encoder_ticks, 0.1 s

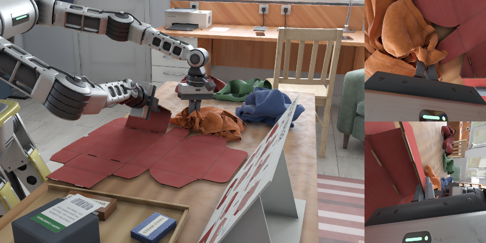R joints 62 15 -94 88 34 -22 -58, 468 149 82, 37 78 -50, 20 46 87, 2. L joints 79 12 -105 33 104 -73 -53, 592 174 34, -5 -8 -100, -95 -31 8, 5. Torso joints 417. Base. Camera 579 -1167 534, -2 93 -35, 100 2 1
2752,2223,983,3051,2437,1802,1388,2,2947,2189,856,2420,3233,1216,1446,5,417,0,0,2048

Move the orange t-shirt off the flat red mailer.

2746,2235,988,3078,2431,1781,1397,0,2938,2164,864,2348,3237,1207,1399,4,417,0,0,2048
